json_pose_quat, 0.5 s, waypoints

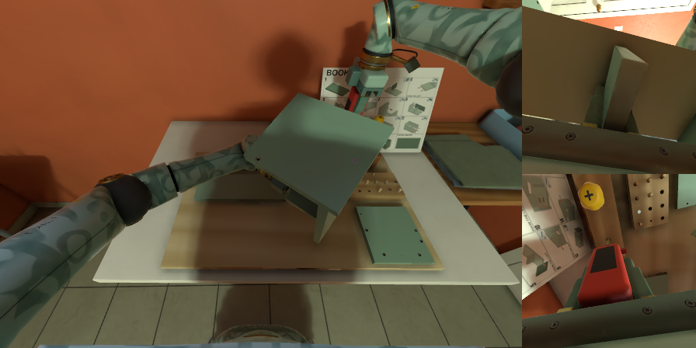R 651 -259 239, 1 2 -100, -100 1 -1, 42. L 381 -135 209, -64 -76 2, -21 21 96, 15. Base. Head 0 50. Camera 150 0 555, 64 0 -77, 0 -100 0
{"right": {"position": [0.651, -0.259, 0.239], "rotation": [0.009, -0.703, 0.711, 0.003], "gripper": 0.042}, "left": {"position": [0.381, -0.135, 0.209], "rotation": [0.701, 0.613, -0.335, -0.143], "gripper": 0.015}, "base": [0.000, 0.000, 0.000], "head": [0.003, 0.872]}

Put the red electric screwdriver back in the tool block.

{"right": {"position": [0.651, -0.259, 0.190], "rotation": [0.003, -0.704, 0.710, 0.002], "gripper": 0.032}, "left": {"position": [0.377, -0.138, 0.219], "rotation": [0.717, 0.537, -0.444, -0.013], "gripper": 0.000}, "base": [0.001, 0.000, 0.000]}
